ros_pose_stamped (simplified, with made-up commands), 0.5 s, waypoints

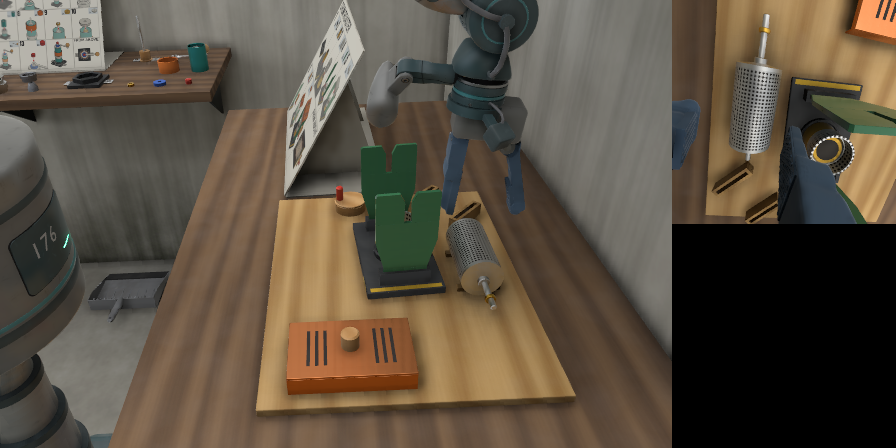R 735 -11 968, -11 1 -99, -99 11 11, 72. Base. Camera 569 -651 1362, 1 84 -55, 100 -3 -4
pose: {position: {x: 0.7354, y: -0.0107, z: 0.9679}, orientation: {x: 0.664, y: -0.746, z: -0.039, w: 0.036}}
gripper: {position: 0.0717}
base: {forward: 0.0000, left: 0.0000, turn_left: 0.000}

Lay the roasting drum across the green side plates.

pose: {position: {x: 0.7452, y: -0.0178, z: 0.9445}, orientation: {x: 0.706, y: -0.703, z: -0.065, w: 0.062}}
